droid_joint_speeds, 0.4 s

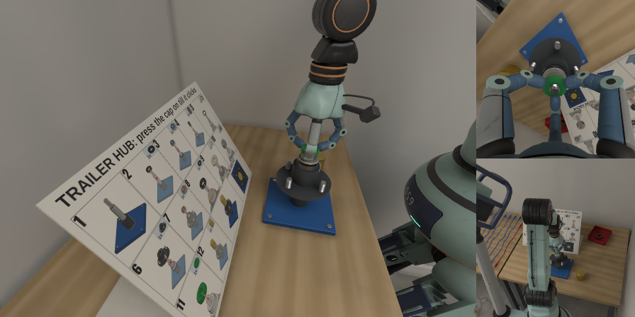R joints -9 8 128 -2 36 -13, 347 54 160, 1 0 -100, 92 40 1, 31, tips 0 -25 132, 20 11 132, -20 11 132. Torso joints 273. Base. Camera 412 484 418, 17 -81 -56, -98 -21 1

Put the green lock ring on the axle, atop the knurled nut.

[0.00, 0.00, 0.00, 0.00, 0.00, 0.00, 0.67, 0.000, -0.061, 0.040, 0.063, 0.037, 0.049, -0.064, 0.038, 0.050, 0.000, 0.000, 0.000, 0.000]
